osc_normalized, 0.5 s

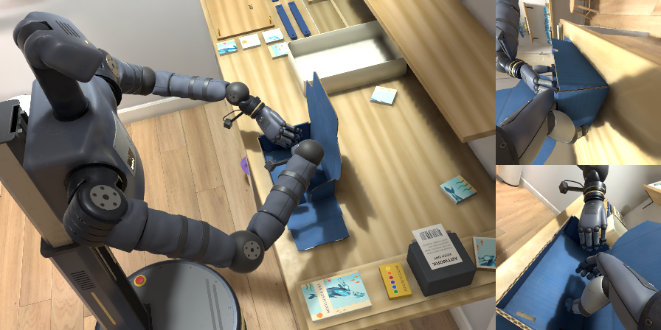R 552 65 822, 8 0 -100, 3 100 0, 55, tips 15 12 125, 21 82 125, 4 82 125, -12 82 121, -27 84 109. L 557 212 811, 74 0 -67, -2 100 -2, 15, tips 15 -29 125, 21 -60 125, 4 -57 126, -13 -55 122, -27 -55 109. Base. Camera 350 -924 2030, 3 66 -75, 97 -19 -13

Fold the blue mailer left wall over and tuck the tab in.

[-0.010, 0.000, -0.187, -0.002, 0.002, -0.019, -0.14, 0.000, 0.000, 0.000, 0.000, 0.000, 0.000, 0.000, 0.000, 0.000, 0.000, 0.000, 0.000, 0.000, 0.000, 0.000, 0.003, 0.001, -0.001, 0.000, 0.000, 0.000, 0.77, 0.000, 0.000, 0.000, 0.000, 0.000, 0.000, 0.000, 0.000, 0.000, 0.000, 0.000, 0.000, 0.000, 0.000, 0.000, 0.000, 0.000, 0.000]
